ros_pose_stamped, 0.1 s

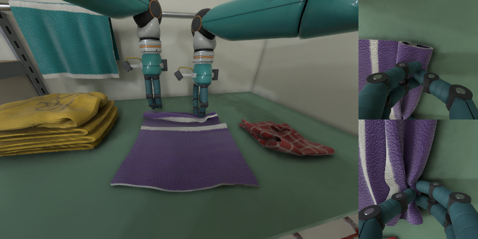R 560 -70 881, -14 -1 -99, 99 5 -14, 0, tips 0 -12 145, 12 5 147, -12 3 147. L 571 74 906, -7 -2 -100, 100 3 -7, 0, tips 0 3 144, 12 -3 146, -12 -3 146. Base. Head 0 30. Camera 198 0 1063, 87 0 -50, 0 -100 0
right_pose: {position: {x: 0.5603, y: -0.0703, z: 0.8814}, orientation: {x: -0.688, y: -0.722, z: 0.052, w: 0.047}}
right_gripper: {position: 0.0000}
right_thumb: {thumb_x: 0.0000, thumb_y: -0.0118, thumb_z: 0.1452}
right_index: {index_x: 0.0115, index_y: 0.0053, index_z: 0.1467}
right_middle: {middle_x: -0.0115, middle_y: 0.0026, middle_z: 0.1466}
left_pose: {position: {x: 0.5708, y: 0.0741, z: 0.9060}, orientation: {x: -0.696, y: -0.717, z: 0.030, w: 0.019}}
left_gripper: {position: 0.0000}
left_thumb: {thumb_x: 0.0000, thumb_y: 0.0031, thumb_z: 0.1439}
left_index: {index_x: 0.0115, index_y: -0.0033, index_z: 0.1460}
left_middle: {middle_x: -0.0115, middle_y: -0.0026, middle_z: 0.1457}
base: {forward: 0.0000, left: 0.0000, turn_left: 0.000}
head: {pan: -0.001, tilt: 0.524}

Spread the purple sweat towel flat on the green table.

right_pose: {position: {x: 0.5603, y: -0.0709, z: 0.8786}, orientation: {x: -0.689, y: -0.722, z: 0.052, w: 0.046}}
right_thumb: {thumb_x: 0.0000, thumb_y: -0.0010, thumb_z: 0.1404}
right_index: {index_x: 0.0115, index_y: -0.0034, index_z: 0.1431}
right_middle: {middle_x: -0.0115, middle_y: -0.0061, middle_z: 0.1427}
left_pose: {position: {x: 0.5728, y: 0.0741, z: 0.9035}, orientation: {x: -0.696, y: -0.717, z: 0.030, w: 0.019}}
left_thumb: {thumb_x: 0.0000, thumb_y: 0.0096, thumb_z: 0.1444}
left_index: {index_x: 0.0115, index_y: -0.0082, index_z: 0.1465}
left_middle: {middle_x: -0.0115, middle_y: -0.0091, middle_z: 0.1462}
base: {forward: 0.0002, left: 0.0001, turn_left: 0.000}
head: {pan: -0.003, tilt: 0.523}
